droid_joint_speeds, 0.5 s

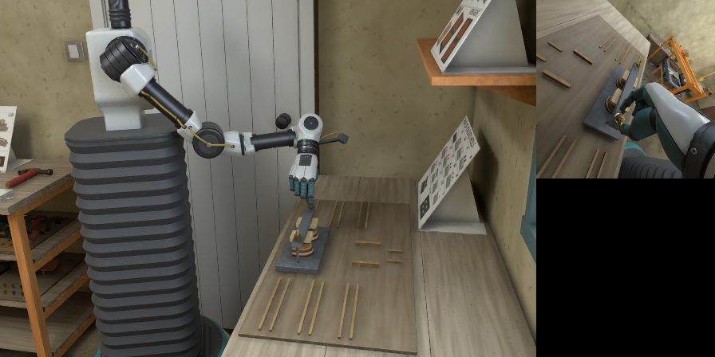R joints 37 -2 57 -38 -106 105, 518 -323 918, 0 -1 -100, -35 -94 1, 11, tips 8 28 124, 22 64 126, 7 43 74, -10 40 66, -21 39 59. Torso joints 440. Base. Camera 261 -1741 1486, 9 94 -32, 99 -11 -4

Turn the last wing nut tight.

[-0.36, 0.01, 0.59, -0.03, 0.42, -0.97, 0.88, -0.027, -0.013, 0.002, 0.006, 0.006, 0.000, 0.000, 0.000, 0.000, 0.000, 0.000, 0.000, 0.000, 0.000, 0.000, 0.000, 0.000, 0.000, 0.000]
